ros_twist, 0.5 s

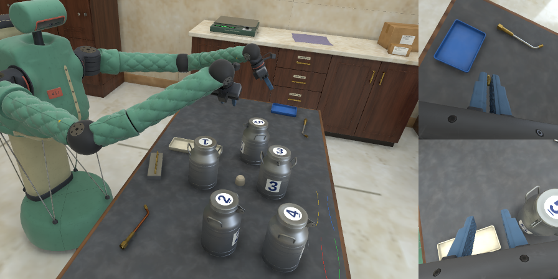R 938 147 1046, -7 62 -78, 99 11 0, 40. L 990 595 967, 57 19 -80, 39 -92 6, 7. Base. Camera 1340 -890 1563, -35 77 -54, 89 45 7

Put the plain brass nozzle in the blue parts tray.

right_twist: {linear: {x: 0.000, y: 0.000, z: 0.000}, angular: {x: 0.00, y: 0.00, z: 0.00}}
right_gripper: {position: 0.040}
left_twist: {linear: {x: 0.026, y: 0.150, z: -0.077}, angular: {x: 0.15, y: -0.06, z: 0.24}}
left_gripper: {position: 0.000}
cmd_vel: {linear: {x: 0.000, y: 0.000}, angular: {z: 0.000}}
